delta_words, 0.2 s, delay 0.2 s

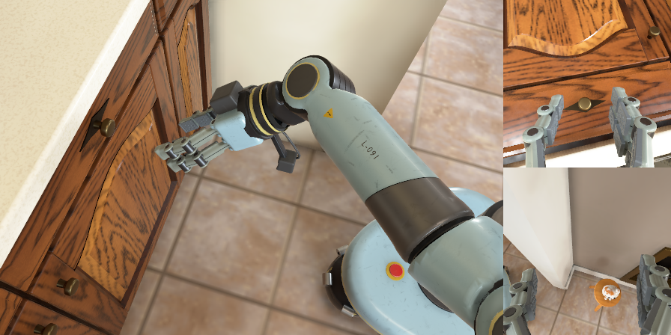R 578 398 920, -76 65 6, -2 -11 99, 104. L -75 569 319, -76 65 6, -28 -24 -93, 56. Camera 1373, 5 90 44, 100 -5 0

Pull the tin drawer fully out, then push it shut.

done
